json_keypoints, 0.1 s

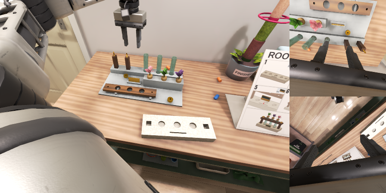R 296 -170 321, 0 0 -100, 0 100 0, 110. L 476 434 211, 0 -1 -100, -38 92 0, 46. Base. Head 40 49. Camera 100 50 481, 50 42 -75, 64 -77 0
{"right": {"points": [295.9, -170.2, 441.3, 296.0, -235.1, 321.3, 296.0, -105.1, 321.4]}, "left": {"points": [476.2, 435.1, 331.4, 463.2, 464.9, 211.2, 488.4, 403.8, 211.5]}, "base": [0.0, 0.0, 0.000], "head": [0.697, 0.856]}

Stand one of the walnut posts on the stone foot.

{"right": {"points": [296.1, -170.1, 441.2, 296.0, -235.1, 321.2, 296.0, -105.1, 321.2]}, "left": {"points": [491.1, 485.5, 312.4, 477.2, 515.1, 192.3, 506.0, 455.7, 192.5]}}
